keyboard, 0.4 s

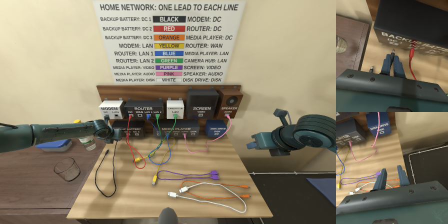R 343 371 306, 0 87 50, 100 0 0, 30. L -305 532 493, 0 87 50, 100 -1 2, 10. Base. Head 0 34. Camera 588, 0 56 83, 100 0 0

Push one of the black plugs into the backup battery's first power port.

L> a2 r1 w9 x10
